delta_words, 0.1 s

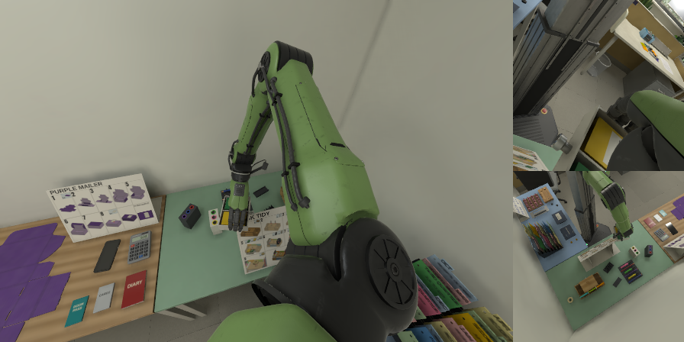R -61 570 337, -14 99 3, -4 2 -100, 96, tips 17 -26 116, 21 115 118, 5 115 122, -12 114 118. Base. Head -49 46. Camera 915, 0 72 70, 100 0 0

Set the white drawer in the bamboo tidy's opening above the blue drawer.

R right 0 tipaway 0t494510503i500485505m500487503r500490503 B500500433
